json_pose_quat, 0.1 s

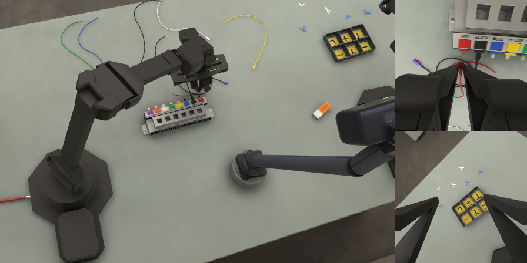R 310 -473 999, 63 1 -78, -43 -83 -36, 66. L 254 81 853, -4 -8 -100, -7 99 -8, 6. Camera -281 384 2057, 31 -21 -93, -25 -96 13
{"right": {"position": [0.310, -0.473, 0.999], "rotation": [0.101, -0.903, 0.273, -0.315], "gripper": 0.066}, "left": {"position": [0.254, 0.081, 0.853], "rotation": [0.020, 0.033, -0.998, 0.041], "gripper": 0.006}}

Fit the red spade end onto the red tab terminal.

{"left": {"position": [0.254, 0.081, 0.850], "rotation": [0.024, 0.035, -0.999, 0.033], "gripper": 0.002}}
